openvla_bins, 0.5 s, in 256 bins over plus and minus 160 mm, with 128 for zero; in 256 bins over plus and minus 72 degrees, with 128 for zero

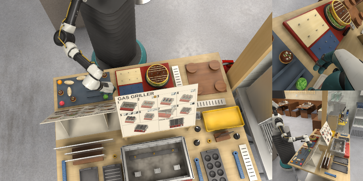R -189 12 1569, -12 50 85, 92 -26 29, 39, tips 15 20 124, 23 74 126, 7 74 125, -10 40 66, -21 39 59. Base. Camera 1538, -2 -37 -93

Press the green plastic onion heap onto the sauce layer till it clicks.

112 140 131 140 153 151 103 128 128 128 128 128 128 128 128 128 128 128 128 128 128 128 128 128 128
